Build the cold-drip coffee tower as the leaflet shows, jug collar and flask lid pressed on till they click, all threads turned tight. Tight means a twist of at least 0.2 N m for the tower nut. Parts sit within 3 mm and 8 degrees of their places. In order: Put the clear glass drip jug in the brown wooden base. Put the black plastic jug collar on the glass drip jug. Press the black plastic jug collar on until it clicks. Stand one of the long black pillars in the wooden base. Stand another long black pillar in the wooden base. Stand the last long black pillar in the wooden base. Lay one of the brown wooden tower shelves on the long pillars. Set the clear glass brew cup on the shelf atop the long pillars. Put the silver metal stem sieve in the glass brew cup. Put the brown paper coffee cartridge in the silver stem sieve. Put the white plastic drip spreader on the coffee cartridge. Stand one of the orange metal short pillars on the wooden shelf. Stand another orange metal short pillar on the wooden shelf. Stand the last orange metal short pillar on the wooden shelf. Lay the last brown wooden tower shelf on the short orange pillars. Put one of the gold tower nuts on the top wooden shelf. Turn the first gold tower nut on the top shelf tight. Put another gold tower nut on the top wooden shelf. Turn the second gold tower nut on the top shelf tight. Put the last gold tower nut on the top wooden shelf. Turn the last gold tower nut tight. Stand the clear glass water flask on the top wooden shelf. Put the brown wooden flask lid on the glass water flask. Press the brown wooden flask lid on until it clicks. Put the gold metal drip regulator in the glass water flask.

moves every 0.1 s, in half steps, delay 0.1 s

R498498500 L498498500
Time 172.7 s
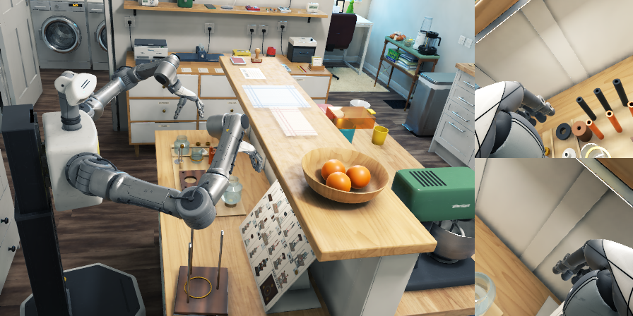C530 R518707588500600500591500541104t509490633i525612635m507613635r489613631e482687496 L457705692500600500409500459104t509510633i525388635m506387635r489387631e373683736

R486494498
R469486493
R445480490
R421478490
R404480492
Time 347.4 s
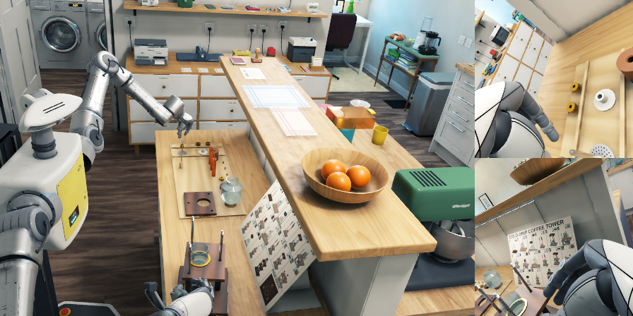C530 R484698431472550582595500532019t516533634i525569635m506568635r489569631e400716374 L448741714479597514443500418011t515468634i516429635m507453580r489456571e369646668

hold
hold
L498512500t500498500i500502500
L496524497t500497500i500503500
L496528499
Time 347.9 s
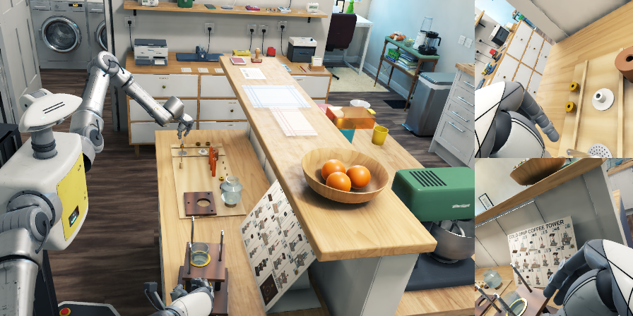C530 R484698431472550582595500532019t516533634i525569635m506568635r489569631e400716374 L448743714479597515443500418010t516468634i516430635m507453580r489456571e370646668

L496524499t500497499i500503499m500500499r500500499
L498516500t500501500i500499500m500501500r500501500
L498510500t500499500i500501500m500501500r500501500
L498504500t501496499i501504499m500500499r500500499
Lt501493498i501507498m500500496r500500497
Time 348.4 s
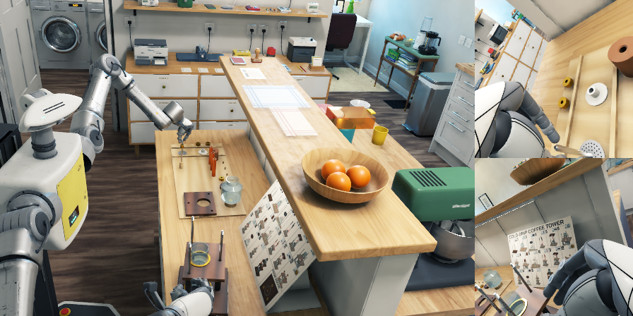C530 R484698431472550582595500532019t516533634i525569635m506568635r489569631e400716374 L448749714479597515443500418006t516465634i517433635m507453580r489457571e371649669

L498498500500498500500t500501501i500498501m500499500r500499500
Lt499503501i499496501r500500501
Lt500499500i500501500m500500501r500499500
Lt500501500i500499500m500500501r500500501
Lt500497499i500504499m500500499r500500499
Lt500500501i499499501m500500501r500500501
L500498498t500498501i500502501r500500501
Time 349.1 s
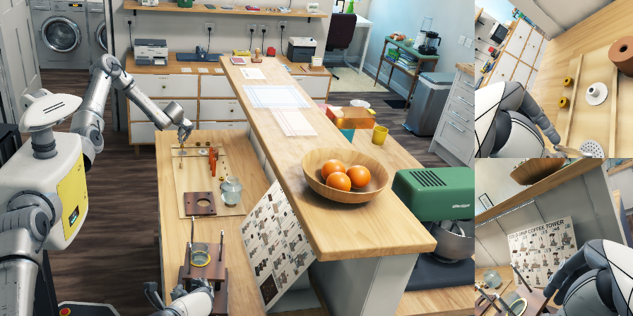C530 R484698431472550582595500532019t516533634i525569635m506568635r489569631e400716374 L448749714478597514444500417002t516463633i517435635m507453579r489456570e371649670

Li500502501
Lt501496500i501505500
Lt501496500i501506500
Lt501496500i501506500
Lt500498499i500503499
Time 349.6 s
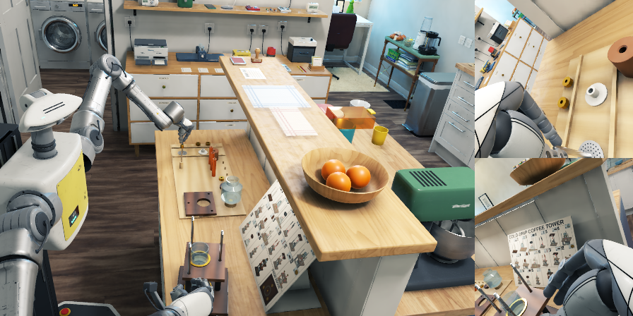C530 R484698431472550582595500532019t516533634i525569635m506568635r489569631e400716374 L448749714478597514444500417000t517460635i518438636m507453580r489456571e371649670

Lt501493498i501507497m500500498r500500497
Lt501491497i501508496m500500496
Lt501490497i501509497r500500497
Lt501490497m500500497r500500497
Lt501491497m500500497r500500497
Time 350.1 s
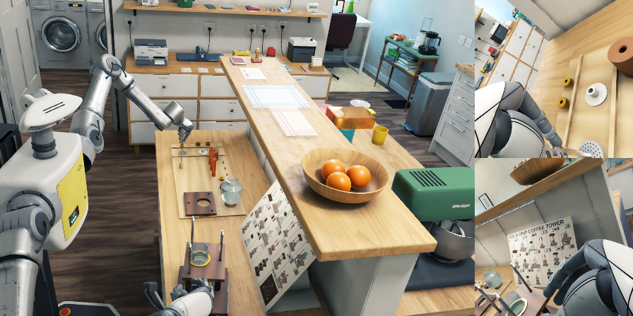C530 R484698431472550582595500532019t516533634i525569635m506568635r489569631e400716374 L448749714478597514444500417000t517459634i517440636m507453576r489456568e371649670

Lt501491497m500500497r500500497
Lt501491497m500500497r500500497
Lt501491498m500500497r500499497
hold
Lt501491497m500500497r500499497
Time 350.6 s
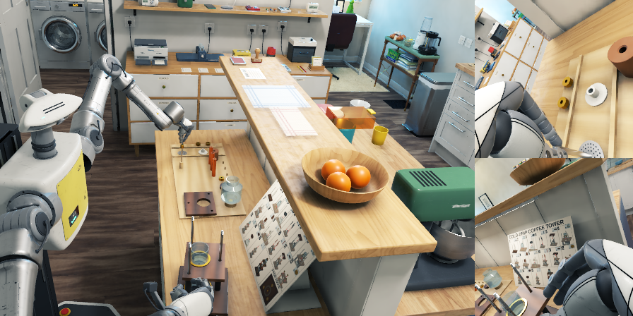C530 R484698431472550582595500532019t516533634i525569635m506568635r489569631e400716374 L448749714478597514444500417000t517459634i517440636m507453572r489456563e371649670

hold
Lt501491497m500500497r500499498
hold
hold
L498494500t501491497m500499499r500499499
L498488500
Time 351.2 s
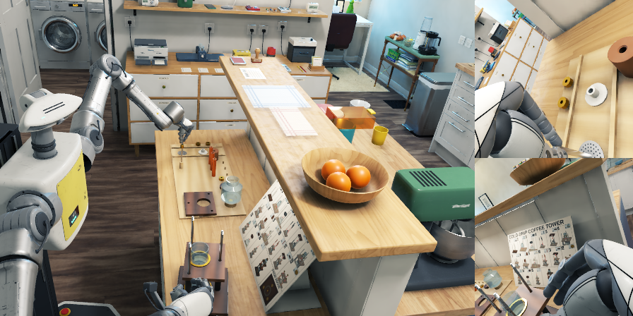C530 R484698431472550582595500532019t516533634i525569635m506568635r489569631e400716374 L448749714478597514444500417000t517459634i517439636m507452568r489454561e371649670

L498482500
L498478500t501491498
L498478500t500492498
L498480498t500491497
L498486500t501491497
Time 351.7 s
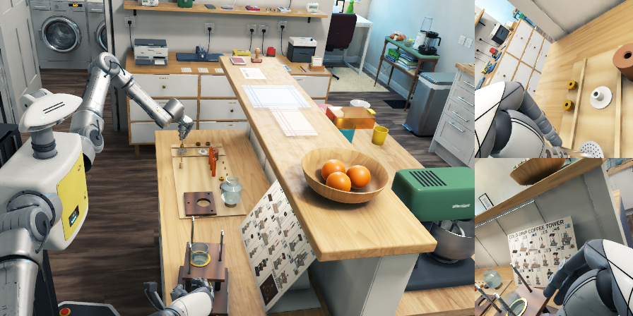C530 R484698431472550582595500532019t516533634i525569635m506568635r489569631e400716374 L448744714479597514444500417000t517459635i517439636m507451568r489453560e370647669

L498494500t501491497
Lt500491497
Lt500491497
L498496498t500492497
L506480489t500492497
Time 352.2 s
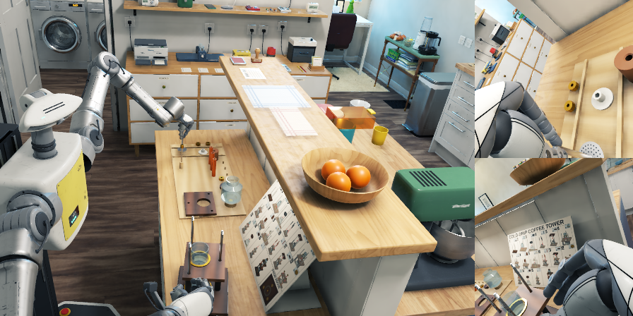C530 R484698431472550582595500532019t516533634i525569635m506568635r489569631e400716374 L448743714478597514444500417000t517459634i517439636m507451568r489453560e370647668

L518464474t500491497
L530454450t500491498
L539452429t500491498
L542454413t500491497
L539460405t500491497
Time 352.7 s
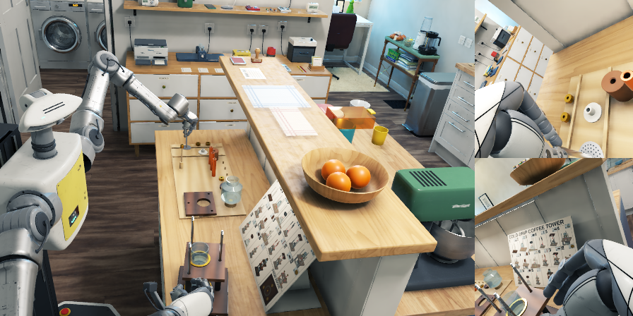C530 R484698431472550582595500532019t516533634i525569635m506568635r489569631e400716374 L456733702479597515444500417000t517459635i517440636m507451568r489453560e370646668

L537462400t500491497
L535466400t500491497
L533468400t500491497
L532470398500502502500t500491497
L530472395500504502500t500492497
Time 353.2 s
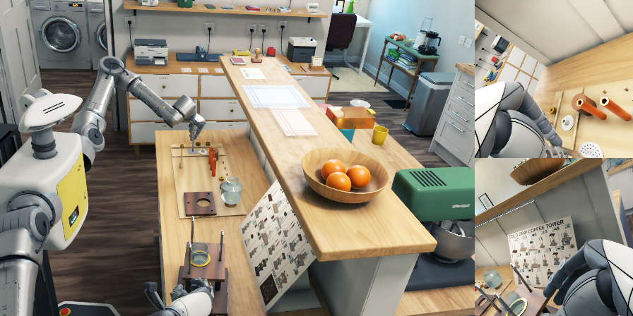C530 R484698431472550582595500532019t516533634i525569635m506568635r489569631e400716374 L465724676479597515444501417000t517459634i517439636m507451568r489453560e376652671

L528472395500508502500t500492497
L528472395498514502500t500491497
L526474395498520502500t500491498e573548501
L524474392500522500500t500491498e578542496
L524474392500524500500t500491498
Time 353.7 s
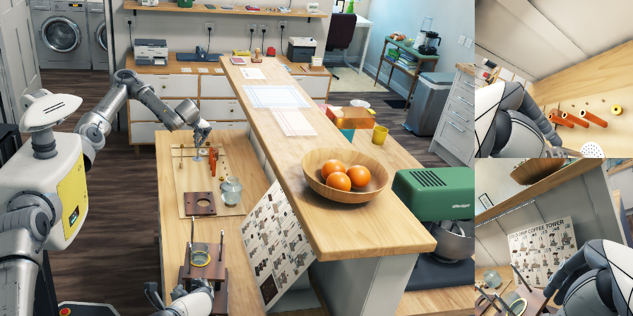C530 R484698431472550582595500532019t516533634i525569635m506568635r489569631e400716374 L473717649480597517434500425000t517459634i517440636m507451568r489453560e391665673

L522476392498526502500t500491497
L520478392498528502500t500491497e586526477
L520478392500530500500t500491497e581500472
L518478394500532500500t500492497e574478467
L516478393498534502500t500492497i502510497e570478464
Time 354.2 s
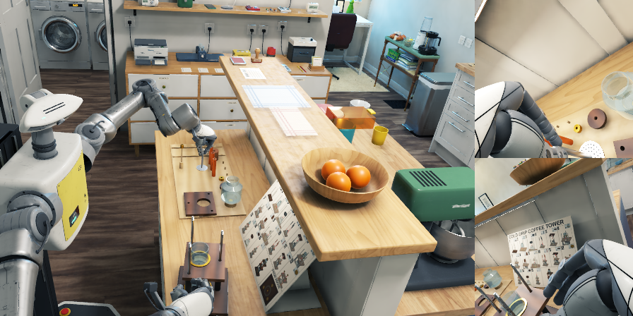C530 R484698431472550582595500532019t516533634i525569635m506568635r489569631e400716374 L480711620486596522417501444000t517459635i517439636m507451568r489453560e412671669

L516478395498536502500t500491497e567476462
L514480397498538500500t500491497e563478459
L513480401498538500500t500491497i501509497e561488459
L511482403498538500500t500491497
L510484406498538500500t500491497
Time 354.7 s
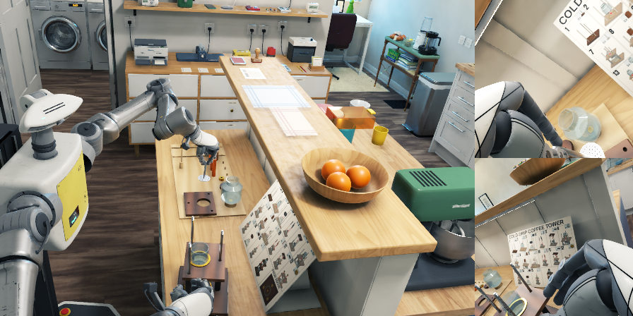C530 R484698431472550582595500532019t516533634i525569635m506568635r489569631e400716374 L485706593493596526403500474000t517459634i518440636m507451568r489453560e430665658

L510484408498538500500t500491497
L508484406498538500500t500491497
L506484406498538500500t500491497
L506484406498538500500t500491497
L507484404498538500500t500491497e547498446
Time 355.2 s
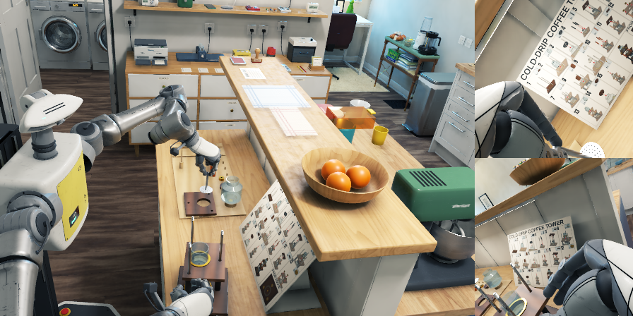C530 R484698431472550582595500532019t516533634i525569635m506568635r489569631e400716374 L488702567502596527400500508000t517459634i517440636m507451568r489453560e445666645

L507484402498538500500t500491497e545496444
L505486400498538500500t500491497
L503486397496536499500t500491497
L501486397496534499500t500491498
L502486395498534500500t500491498
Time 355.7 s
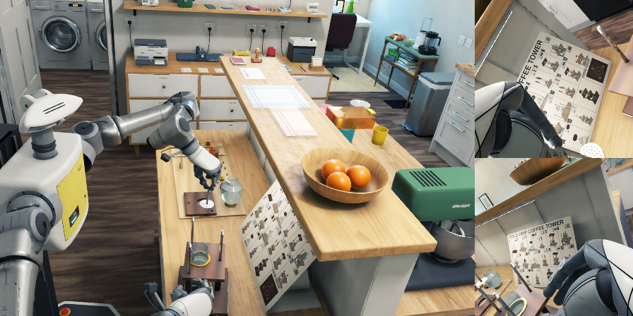C530 R484698431472550582595500532019t516533634i525569635m506568635r489569631e400716374 L490698540510596525409499541000t517459634i517440636m507451568r489453560e458665628

L500488393498532500500t500491497
L498490392498528500500t500491497
L496492394498526500500t500491497
L494494394496526499500t500491497e523498416
L489498397496522499500t500491497
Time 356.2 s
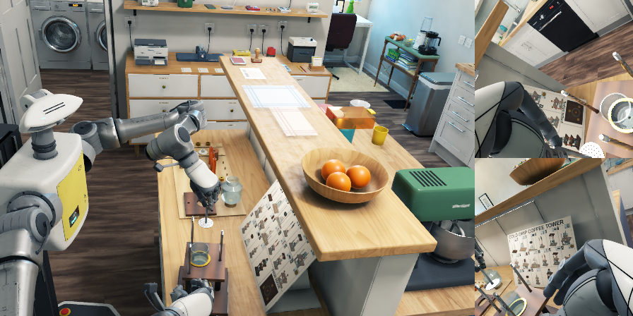C530 R484698431472550582595500532019t516533634i525569635m506568635r489569631e400716374 L491696511516596521423499564000t517459634i517440636m507451568r489453560e467664607

L486502407498520498500t500491497
L484508431498516498500t500491497
L484512457496510499500t500491497
L491508482t500491497
L496504497498502500500t500491497
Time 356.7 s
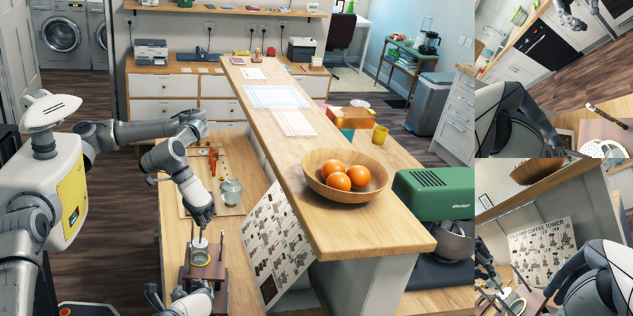C530 R484698431472550582595500532019t516533634i525569635m506568635r489569631e400716374 L487698491519597518433499574000t517459634i517440636m507451568r489453560e471664589

Lt500491497
L497498504t500491497
L497498504498500500500t500491497
L497504504496500497500t500491497
L497508506495500495500t500491497
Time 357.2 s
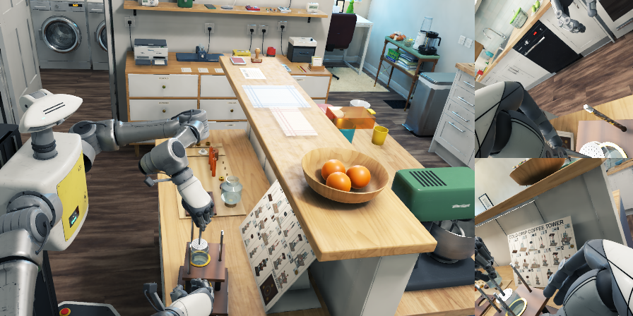C530 R484698431472550582595500532019t516533634i525569635m506568635r489569631e400716374 L487698491520597517434500575000t517459634i517440636m507451568r489453560e471665589

L497512506t500491497
L497512504t500491497
L498512502t500491497
L498510500t500491497
L498506502t500491497
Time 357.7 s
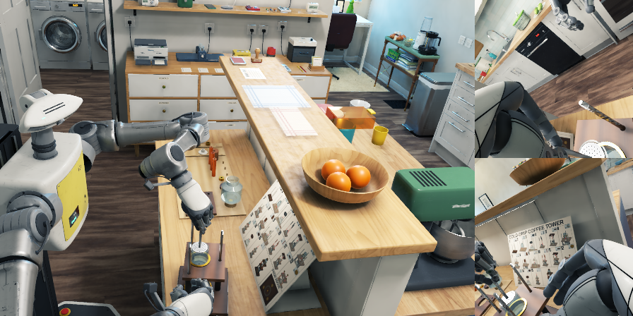C530 R484698431472550582595500532019t516533634i525569635m506568635r489569631e400716374 L488702491521597515434503575000t517459634i517440636m507451568r489453560e471668591

Lt500491497
Lt500491497
Lt500491497
Lt500491497
Lt500491498
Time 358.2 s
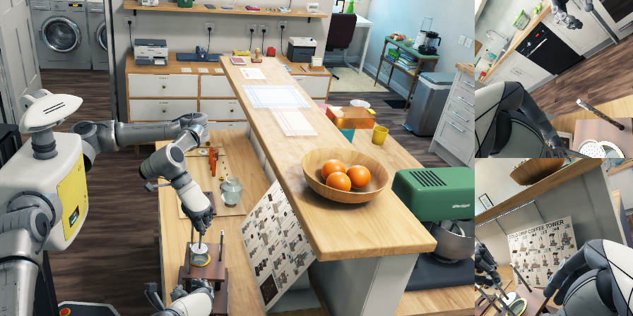C530 R484698431472550582595500532019t516533634i525569635m506568635r489569631e400716374 L488703491521597515434503575000t517459634i517440636m507451568r489453560e471669591

L497498504t500491498
Lt500491497
Lt500491497
L497498504t500491497
Lt500491497
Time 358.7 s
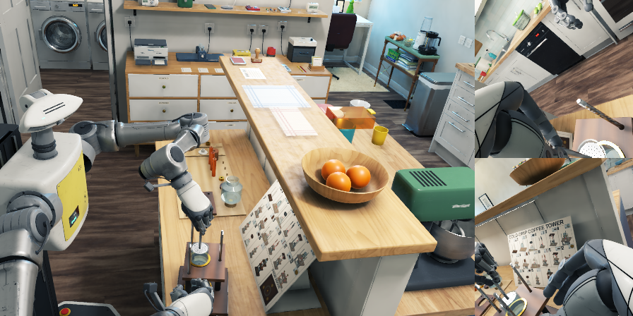C530 R484698431472550582595500532019t516533634i525569635m506568635r489569631e400716374 L488703492521597515434503575000t517459634i517440636m507451568r489453560e471669591

Lt500491497
L498506502498500500500t500491497
L495524503t500491497
L495544503t500491497
L497558504t500491497
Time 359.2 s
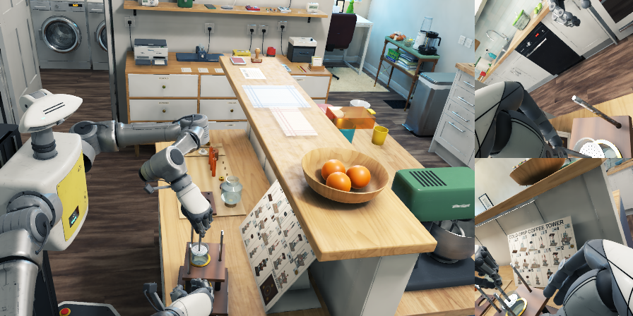C530 R484698431472550582595500532019t516533634i525569635m506568635r489569631e400716374 L487706492521597514434504575000t517459634i517440636m507451568r489453560e472671591

L498558502t500491497
L498546502t499491497
L498526502t499491497
L497510504t499491497
Lt499491497
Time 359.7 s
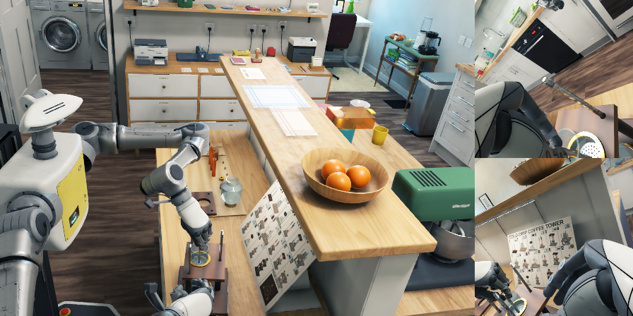C530 R484698431472550582595500532019t516533634i525569635m506568635r489569631e400716374 L487718492521597514434504575000t517459634i517440636m507451568r489453560e472680592

Lt499492497
Lt499491497
Lt500496499i501505499
Lt500499500i500499500
L498496502t500501500
hold
Lt500501500i500499500
Lt500501500
L498496502t499505500i499494500m500500501r500500501
L498494502t499508500i499492500m500500502r500502505
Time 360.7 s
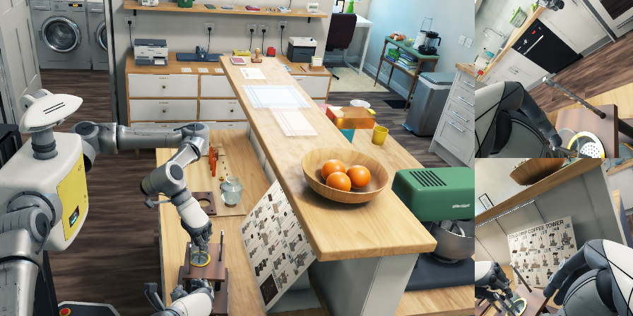C530 R484698431472550582595500532019t516533634i525569635m506568635r489569631e400716374 L487718492521597514434504575001t517461634i517438636m507451568r489453560e472680592

L498482502t498510500i499490500m500501507r500503507e500486500
L498460502t498511500i499490500m500501505r500502508e498468498
L498432502t498511499i499489499m499501508r500501506
L497406504t498511499i500489499r500500504
L497394504t498511500i500489500m500500505
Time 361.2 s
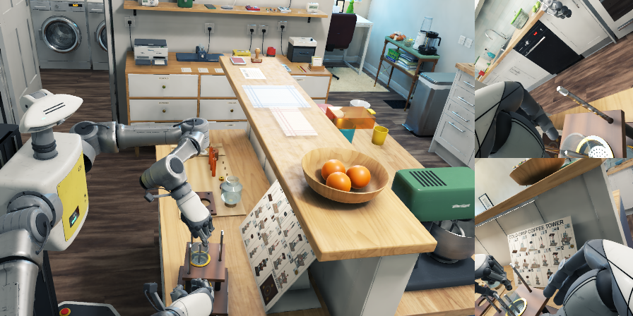C530 R484698431472550582595500532019t516533634i525569635m506568635r489569631e400716374 L487710492521597514434504575021t514475634i516424636m507453575r489456569e472674592

L498394502t498511500i500489500r500500501
L498408510t499507500m500500502r500500501
L498430528498498500500
L499456557498494500500
L499478585498492502500
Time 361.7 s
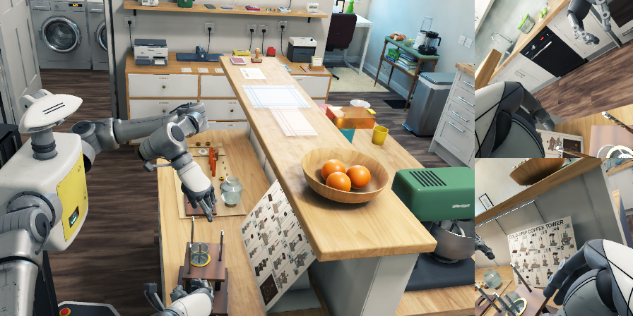C530 R484698431472549582595500532019t516533634i525569635m506568635r489569631e400716374 L487686494521597514433504574041t512488634i516410635m507453580r489456571e469659593

L498496605500492502500e480504592
L499508613500492502500e473510601
L499514615499492504500
L501520613499490504500
L501524613499490504500
